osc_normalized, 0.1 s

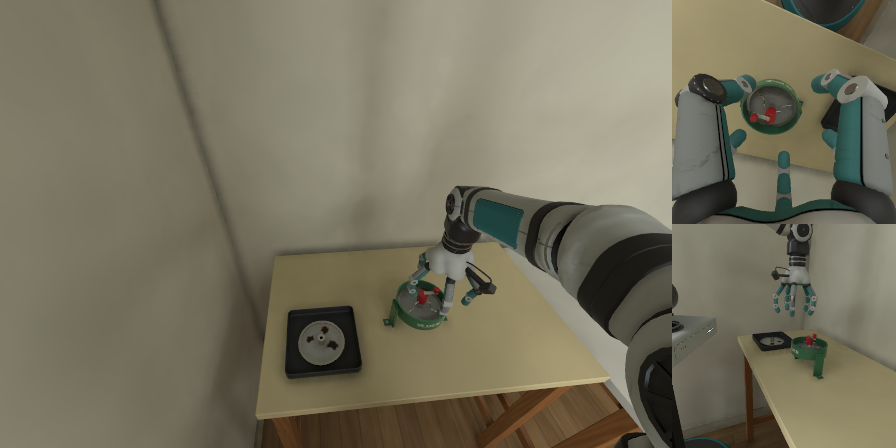R 504 113 248, 0 0 -100, 19 98 0, 107, tips 0 -62 146, 58 -19 147, 37 50 147, -36 50 147, -58 -19 147. Base. Camera 23 216 782, 74 26 -62, 33 -95 0

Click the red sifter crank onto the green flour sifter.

[0.000, 0.000, 0.000, 0.000, 0.000, 0.000, -0.52, 0.000, 0.000, 0.000, 0.000, 0.000, 0.000, 0.000, 0.000, 0.000, 0.000, 0.000, 0.000, 0.000, 0.000, 0.000, 0.000, 0.000, 0.000]
